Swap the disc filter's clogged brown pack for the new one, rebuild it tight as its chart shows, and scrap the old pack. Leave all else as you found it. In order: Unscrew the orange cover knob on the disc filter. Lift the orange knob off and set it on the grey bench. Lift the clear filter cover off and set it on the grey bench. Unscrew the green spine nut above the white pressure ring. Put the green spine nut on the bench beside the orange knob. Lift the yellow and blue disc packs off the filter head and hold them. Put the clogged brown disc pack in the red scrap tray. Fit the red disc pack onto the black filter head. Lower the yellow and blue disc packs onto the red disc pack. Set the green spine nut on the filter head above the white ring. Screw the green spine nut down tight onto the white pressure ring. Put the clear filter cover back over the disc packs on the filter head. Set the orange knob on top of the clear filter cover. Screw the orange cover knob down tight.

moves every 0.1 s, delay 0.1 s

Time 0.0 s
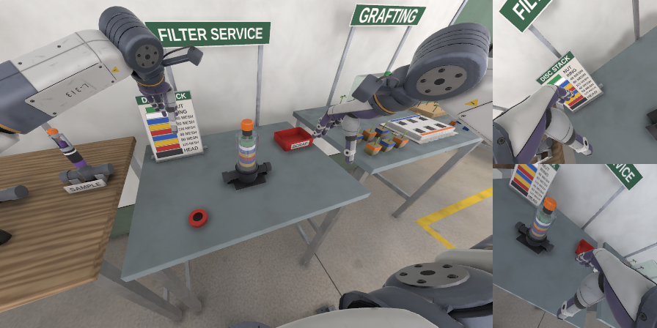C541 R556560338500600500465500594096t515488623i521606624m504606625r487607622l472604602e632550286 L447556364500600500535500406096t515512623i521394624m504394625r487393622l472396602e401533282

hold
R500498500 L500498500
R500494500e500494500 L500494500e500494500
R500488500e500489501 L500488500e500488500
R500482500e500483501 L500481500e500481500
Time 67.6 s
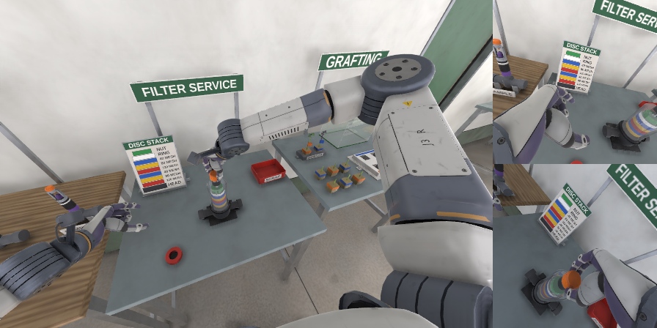C541 R474602355500600500436500577028t515525624i524569625m506567625r490541557l478541552e568526332 L418615321559564549564500423050t515498624i515408625m506457574r490460566l478461559e368584204

R500496499t503521494m500489496r499502499
Ri498488497
hold
hold
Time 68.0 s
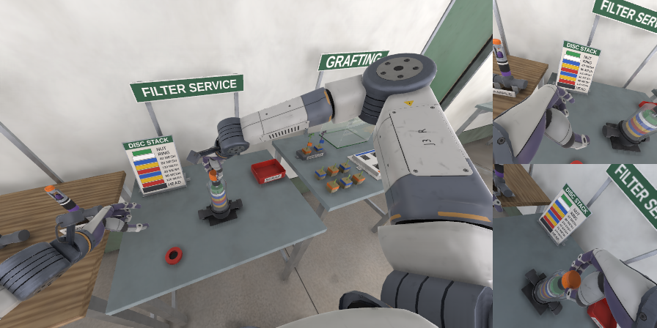C541 R474602354500600500436500577028t515525624i524569625m506567625r490543556l478542551e569525332 L418615321559564549564500423050t515498624i515408625m506457574r490460566l478461559e368584204

hold
hold
R500493500500501500500
R503486500500502500500t502520494i498489497
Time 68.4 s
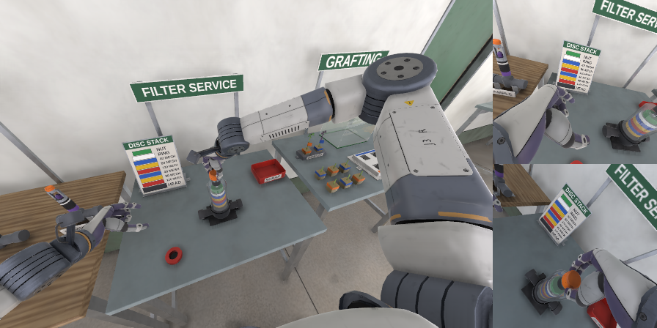C541 R474601354500600500436500577028t515525624i524569625m506567625r490543556l478542551e569525332 L418615321559564549564500423050t515498624i515408625m506457574r490460566l478461559e368584204

R513481499500504500500t502519495i498490498m499490497
R526482498500506500500t502518495e523489489
R542489497500507500500e537493486
R554498496500507500500t502517496m500491497e547501483
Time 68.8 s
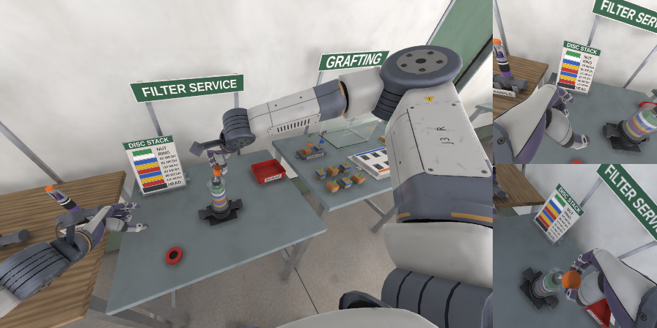C541 R480595354500600500441500580028t515525624i524569625m506567625r490543556l478542551e573522329 L418615321559564549564500423050t515498624i515408625m506457574r490460566l478461559e368584204

R561507496499506500500i499491498e555510481
R560513496499507500500e554518480
R553525496500507499500e547531485
R543537497500507499500e537537490
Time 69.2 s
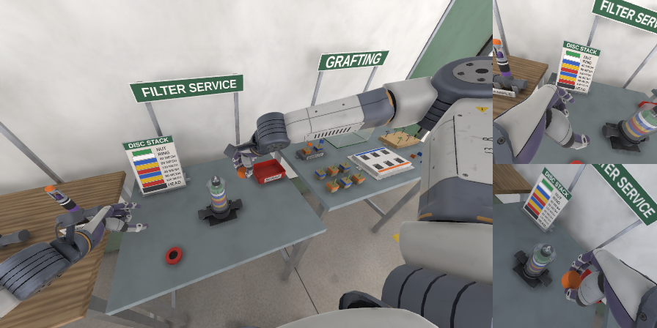C541 R504599353499600500449500586029t515524624i524569625m506567625r490543556l478542551e597528321 L418615321559564549564500423050t515498624i515408625m506457574r490460566l478461559e368584204

R528550498500507499500e522539499
R515557500500506500500e507539506
R505562500500506500500
R501563500500505500500
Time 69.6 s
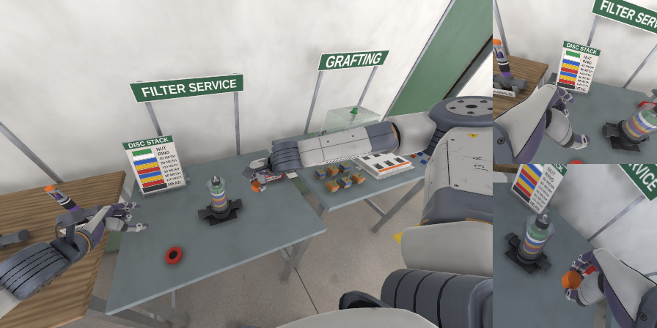C541 R512616352500600500455500590028t515524624i524569625m506567625r490543556l478542551e602539321 L418615321559564549564500423050t515498624i515408625m506457574r490460566l478461559e368584204

R500563500500505499500
R500561500500505500500e481531514
R500558500500505500500e482530512 Le500500499
R500555499500505500500e482530510
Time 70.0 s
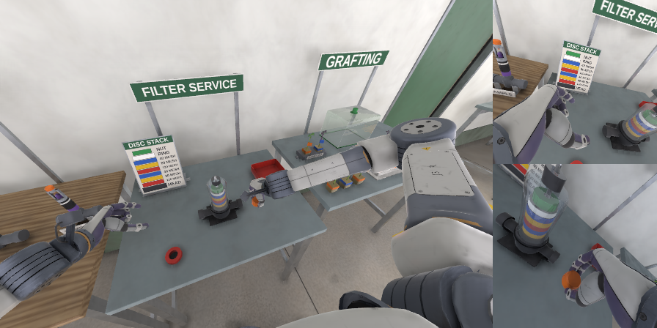C541 R512640352500600500462500592028t515524624i524569625m506567625r490543556l478542551e597552327 L418615321559564549564500423050t515498624i515408625m506457574r490460566l478461559e368584204

R500542499e487526506
R500528500500502500500e491516504
R500513500
R500505500
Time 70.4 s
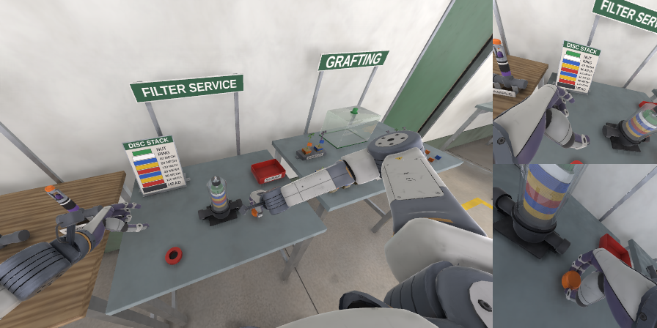C541 R512655352500600499465501594028t515524624i524569625m506567625r490543556l478542551e592561329 L418615321559564549564500423050t515498624i515408625m506457574r490460566l478461559e368584204

hold
hold
hold
R500503500
R500507500
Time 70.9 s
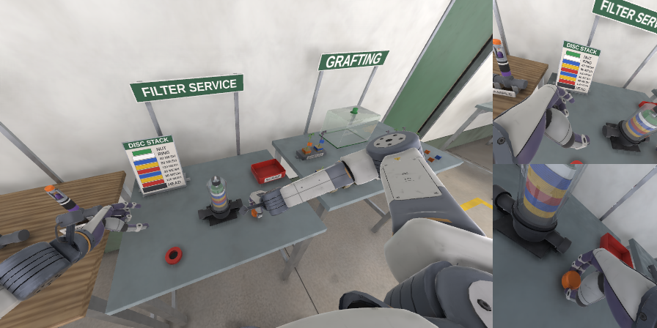C541 R512656352500600499465501594028t515524624i524569625m506567625r490543556l478542551e591562330 L418615321559564549564500423050t515498624i515408625m506457574r490460566l478461559e368584204

R500510500
R500510500
R500507500
hold
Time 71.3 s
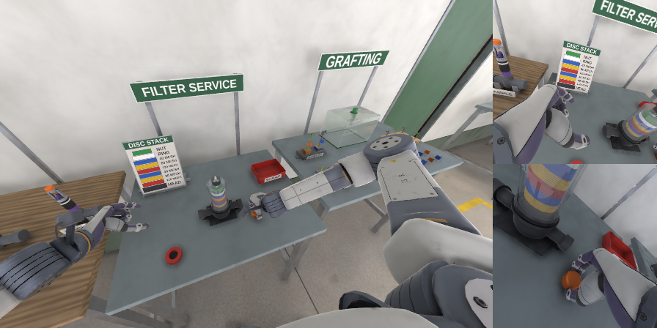C541 R512659352500600499465501594028t515524624i524569625m506566625r490543556l478542551e590564330 L418615321559564549564500423050t515498624i515408625m506457574r490460566l478461559e368584204

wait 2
Rt501513497i499494499m500494498
Rt500504499i500498499m500498499
Rt500499500i500501500m500501500
Rt500497500i500503500m500503500
Rt500495500i500505500m500505500
Rt500492500i500510500m500511500r500498504l500499504
